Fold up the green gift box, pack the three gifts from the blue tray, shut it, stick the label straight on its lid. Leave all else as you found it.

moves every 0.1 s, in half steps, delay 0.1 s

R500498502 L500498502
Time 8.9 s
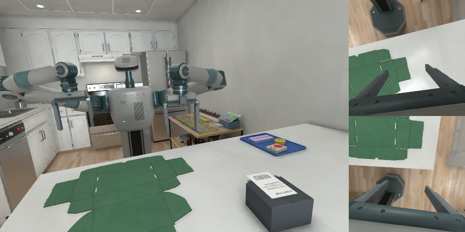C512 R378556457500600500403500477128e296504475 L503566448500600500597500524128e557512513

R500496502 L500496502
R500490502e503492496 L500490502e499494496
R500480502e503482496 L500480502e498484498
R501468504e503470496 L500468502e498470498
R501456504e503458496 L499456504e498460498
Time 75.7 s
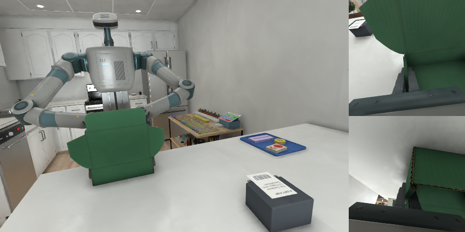C512 R413594408522566428596501530009e315536467 L468594426522569431405500470009e514524527

R503522503483498493500 L499502496
hold
hold
hold
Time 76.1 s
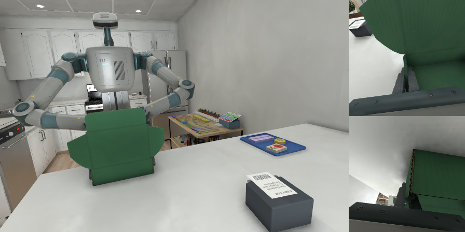C512 R413595408523563425596501530010e315537468 L468594426522569431405500470009e514524527

hold
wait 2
L499502496500498500510
hold
L501504496498498499491
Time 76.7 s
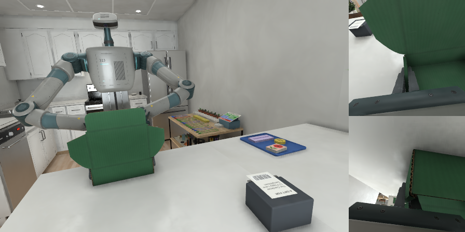C512 R413595408523563425595501530010e315537468 L468595426522569431405500470019e514524527

L502506501492498498500
L501508502486498496500
L496512501483500493497
L496514501481500493500e491528512
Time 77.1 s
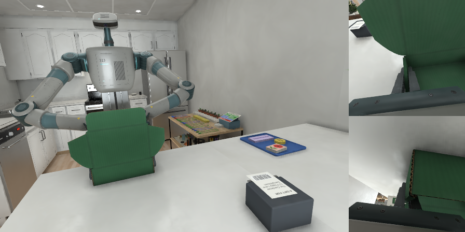C512 R413595408524563426595501531010e315537468 L468595425523567429405500469011e513525527

L494518500479500492500
L495520503479500494500
hold
R502520501
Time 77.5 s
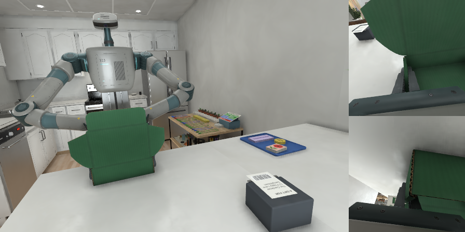C512 R413595408524562426595501531010e315537468 L469594425524562426405500469010e513527528

hold
hold
L495522505483500493496
L495522503483500493509
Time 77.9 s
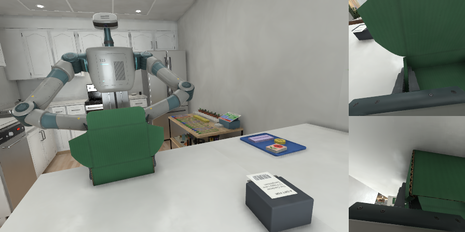C512 R413595408523563426595501531010e315537468 L469595425524563426405500469010e513526528

hold
hold
hold
hold
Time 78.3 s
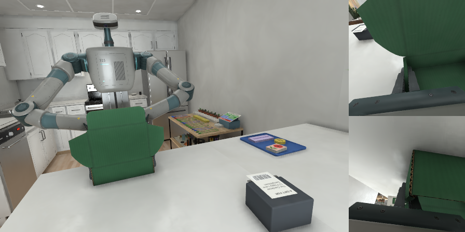C512 R413595408524563426595500531010e315537468 L469595425524563426405500469010e513526528

R502518501483500493512 L495522503483500495512
hold
hold
L501520498
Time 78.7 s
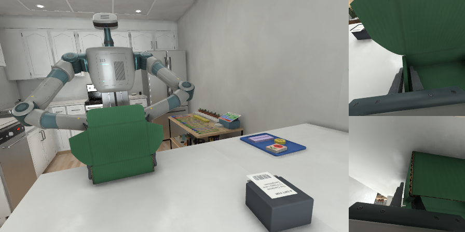C512 R414595409525563426595500532022e314537468 L468595426522563426405499470022e514526528

hold
hold
R498516491488504497500 L503518497487496493500
R498510491496504501500 L502512499497496495500
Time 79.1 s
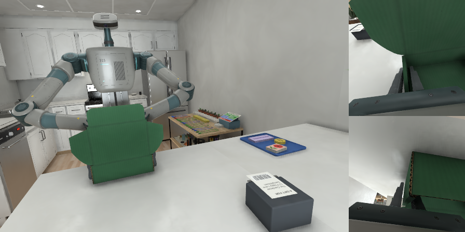C512 R414595409525563426595499532022e314537468 L468595426522563426404499471022e514526528

R498502491503504503500 L502506499504496499500
R500494492511504505500 L502498499510496501500
R497470505510502503500 L495472511508496502500
R490436528502502501500 L490438530500498500500
